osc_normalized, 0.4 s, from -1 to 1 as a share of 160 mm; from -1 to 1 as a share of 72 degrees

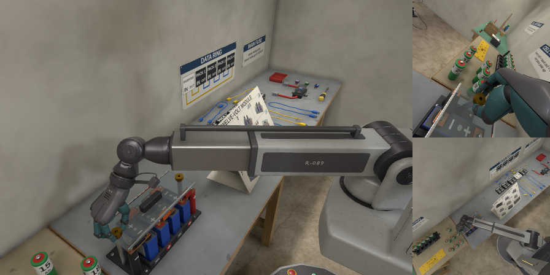R 586 471 153, -1 -1 -100, 8 100 -1, 21, tips 14 28 121, 24 65 122, 7 65 122, -8 28 67, -17 30 58. Base. Camera 128 723 762, 46 -69 -55, -83 -55 0

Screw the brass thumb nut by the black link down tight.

[0.007, 0.008, -0.001, -0.003, -0.006, -0.670, 0.86, -0.001, -0.020, 0.013, 0.004, 0.008, 0.001, 0.001, 0.008, 0.000, 0.001, 0.002, -0.011, -0.002, 0.005, -0.008, 0.000, 0.000, 0.000]
